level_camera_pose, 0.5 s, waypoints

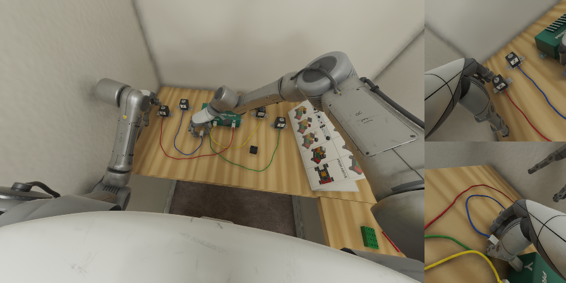R -54 648 448, 0 100 0, -99 0 -12, 29, tips 15 29 134, 25 74 135, 7 74 135, -11 44 72. L -262 543 485, 0 100 0, -17 0 -99, 104, tips 9 10 133, 25 -112 135, 6 -113 135, -11 -113 131. Camera 664, 0 85 53, 100 0 0
R487662362500600500401500488029t500500500i500500500m500500500r500500500 L434636371500600500483500401104t500500500i500500500m500500500r500500500

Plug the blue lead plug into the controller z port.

R487662362500600500401500487012t501507500i500492500m500492500
